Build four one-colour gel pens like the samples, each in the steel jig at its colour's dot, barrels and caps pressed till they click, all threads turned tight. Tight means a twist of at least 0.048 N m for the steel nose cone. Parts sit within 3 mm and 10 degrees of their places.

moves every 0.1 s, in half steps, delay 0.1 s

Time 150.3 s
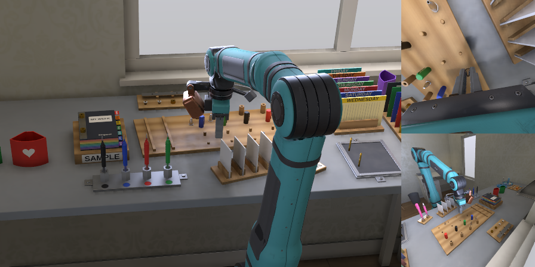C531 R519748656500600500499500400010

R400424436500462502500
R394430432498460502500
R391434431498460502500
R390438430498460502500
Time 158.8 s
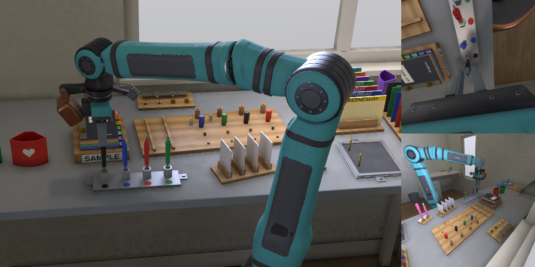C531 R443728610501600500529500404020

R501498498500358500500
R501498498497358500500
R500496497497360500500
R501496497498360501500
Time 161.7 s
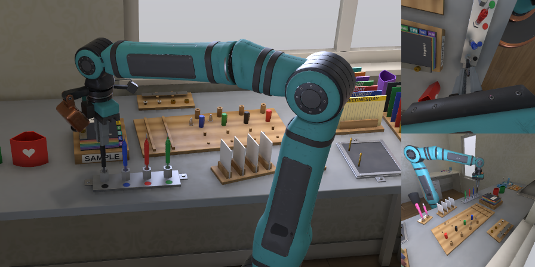C531 R443728610501600499550499413010

R503498497503640499500
R502498498502640500500
R502498498502642500500
R502498498502642500500
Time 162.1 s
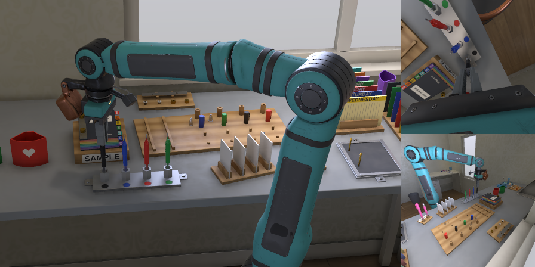C531 R443728610501600499470500404010

R501498497504642498500
R502498499503640498500
R501498499503640500500
R501498498503640499500
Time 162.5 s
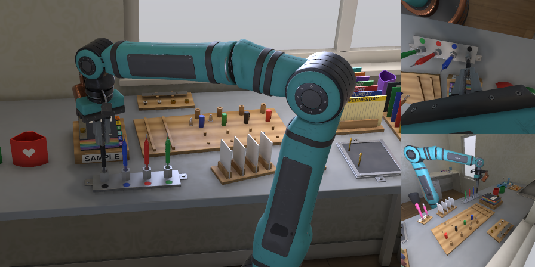C531 R443728610501600500410500457010

R503498497503640499500
R502498498502640498500
R502498498502642500500
R501498498502642499500
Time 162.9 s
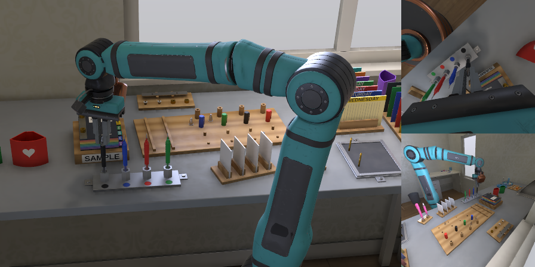C531 R443728610500600500407500537010

R501498497502642499500
R502498499502640499500
R501498498501640498500
R501498498500640500500
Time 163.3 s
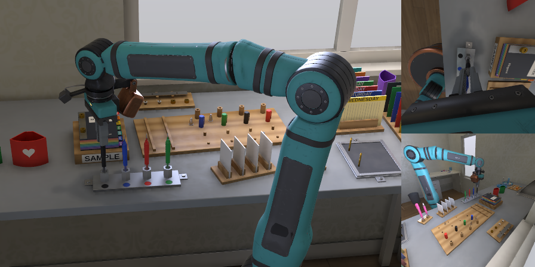C531 R443728610501600500464500593010

R502498499500616500510
R502498498502572500500
R502496498502532500500
hold
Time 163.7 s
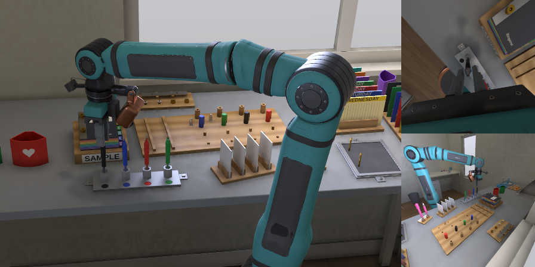C531 R443728610501600500524500597020

R501498498500478500500
R501498498498432501500
R501498498498392500500
R502498498498368500500
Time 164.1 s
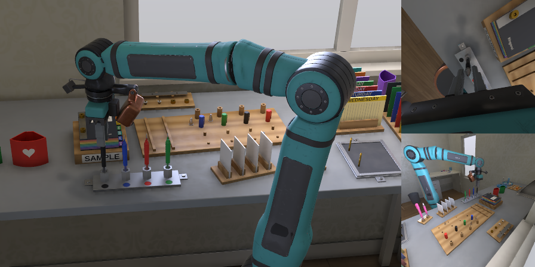C531 R443728610501600500505500600020

R502498498500360500500
R503498497500360500500
R502498496500360500500
R502498497500360500500
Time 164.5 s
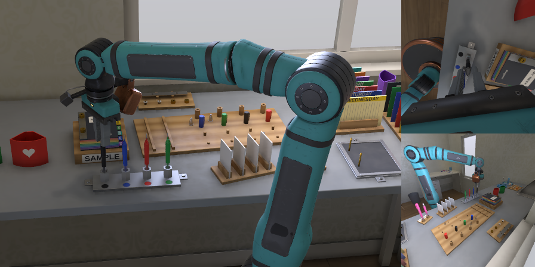C531 R443728610501600500431501573020

R502498499500358500500
R502498499498358501500
R501496497498360501500
R502496498498360500500
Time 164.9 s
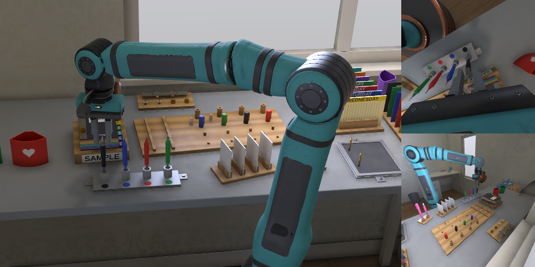C531 R443728610501600500400501499020

R500498498500360502500
R501498498499358502500
R501498498499358502500
R503498497500360500500
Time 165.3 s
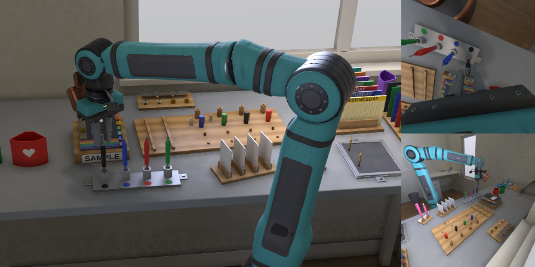C531 R443728610501600500433501426020

R502498499500360500500
R501498497498360501500
R502498498498360500500
R502498498498360500500
